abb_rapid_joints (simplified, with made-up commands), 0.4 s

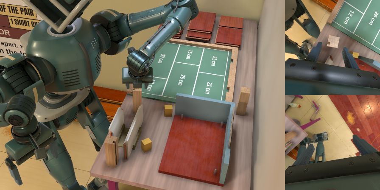R joints 139 79 -114 116 -71 108 -142, 342 -370 240, 0 0 -100, 0 -100 0, 110. L joints 119 30 -109 127 128 -94 -139, 246 153 158, -34 35 -88, 73 68 -1, 58. Torso joints 340. Base. Camera 958 -643 1012, -50 58 -65, 76 65 0
T_ROB_R: MoveAbsJ [138.9,78.8,-113.6,115.7,-70.9,108.1,-142.0], v10, fine, tool0;
T_ROB_R: g_MoveTo 110.0;
T_ROB_L: MoveAbsJ [118.6,30.4,-108.8,127.2,127.7,-94.3,-139.2], v10, fine, tool0;
T_ROB_L: g_MoveTo 58.2;
Set_torso [339.9];
Set_base [0.0,0.0,0.0];

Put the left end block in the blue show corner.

T_ROB_R: MoveAbsJ [138.8,78.7,-113.6,115.7,-70.8,108.2,-141.9], v10, fine, tool0;
T_ROB_L: MoveAbsJ [117.4,30.5,-109.8,128.3,125.7,-93.2,-138.2], v30, fine, tool0;
Set_base [0.0,-0.1,0.0];
